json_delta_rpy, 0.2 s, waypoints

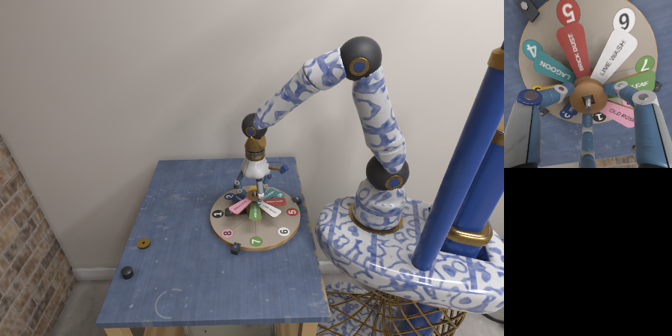R 436 40 99, 0 0 -100, 43 90 0, 52, tips 0 -31 146, 28 18 146, -33 18 146. Base. Camera 173 814 784, 27 -77 -58, -95 -32 -2

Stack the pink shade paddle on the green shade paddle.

{"arm": {"position": {"x": 0.0, "y": -0.9, "z": 3.3}, "rotation": {"roll": 0.0, "pitch": 0.1, "yaw": 0.0}, "grip": 0.38, "thumb": {"thumb_x": 0.0, "thumb_y": -1.5, "thumb_z": 0.0}, "index": {"index_x": 0.9, "index_y": 0.3, "index_z": -0.1}, "middle": {"middle_x": -1.0, "middle_y": 0.6, "middle_z": 0.1}}, "base": {"forward": 0.1, "left": -0.1, "turn_left": 0.0}}
